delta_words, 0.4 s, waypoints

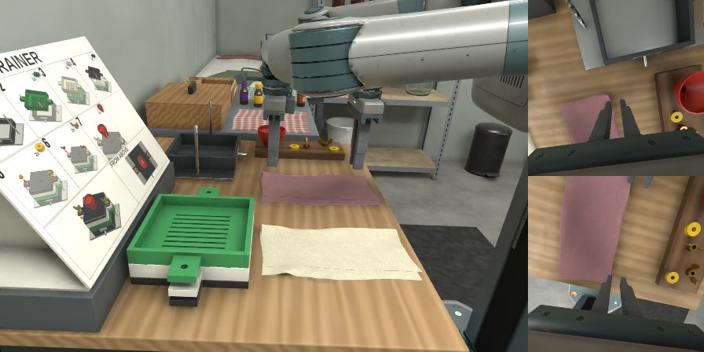R 242 366 893, 0 100 0, -6 0 100, 20. L 34 365 895, 0 100 0, 9 0 100, 20. Base. Camera 406, 1 42 91, 100 -3 0

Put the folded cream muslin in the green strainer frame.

R left 8 up 34 near 36 ccw 15 tipleft 1 open 6 L right 7 up 33 near 73 cw 15 open 7
